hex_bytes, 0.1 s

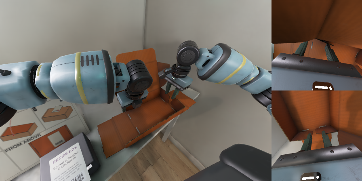R 179 315 345, -3 100 6, -53 -6 85, 34. L -27 336 279, -15 95 26, 86 0 52, 60. Base. Head -19 40. Camera 392, 0 65 76, 100 0 0

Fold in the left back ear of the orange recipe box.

800800800800800800A9B7747857307F777B7FF757800800800800800
